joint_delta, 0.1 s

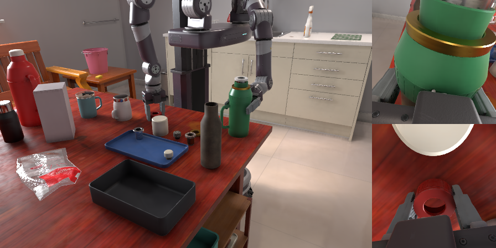R joints 101 49 54 89 1 -12 -81, 11 -432 776, 0 0 -100, -37 -93 0, 58. L joints -43 86 23 57 -49 -68 11, 359 -299 862, 3 -98 -22, -100 -3 0, 86. Torso joints 815. Base. Camera 894 -1172 1252, -62 66 -41, 74 67 -3

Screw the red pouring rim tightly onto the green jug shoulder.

R452429498562501516452490 L500500499500499500502487
